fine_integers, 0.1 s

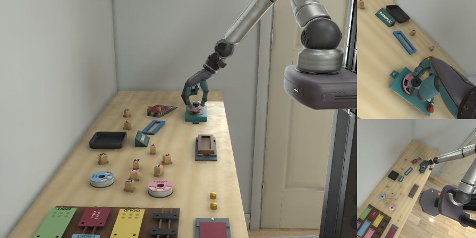R 422 -271 61, -2 1 -100, 100 3 -2, 32, tips 15 23 124, 23 70 125, 6 71 125, -10 40 66, -21 39 59. Base. Camera 580 1262 516, -5 -95 -32, -100 6 -1
42192,-27122,6106,-21719,-22381,60,3197,1480,2328,12393,2349,6987,12528,646,7064,12475,-986,4007,6591,-2144,3923,5948,0,0,0

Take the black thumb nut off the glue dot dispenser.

42201,-27461,6593,-23370,-20992,8,3193,1476,2272,12391,2348,6991,12526,649,7069,12471,-985,4000,6586,-2108,3843,5878,3,-3,-3
